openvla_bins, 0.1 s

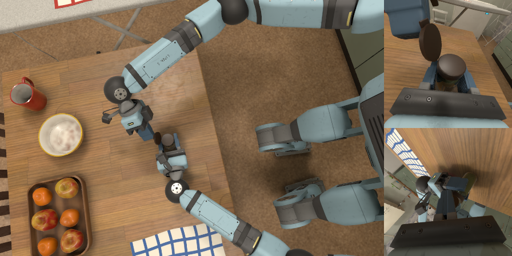R -138 23 811, 38 74 56, 2 -61 79, 0. L -80 41 875, -20 -89 41, 98 -20 3, 42. Camera 920, -1 -21 -98

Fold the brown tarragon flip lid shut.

134 128 124 128 128 128 0 128 128 128 128 128 128 77
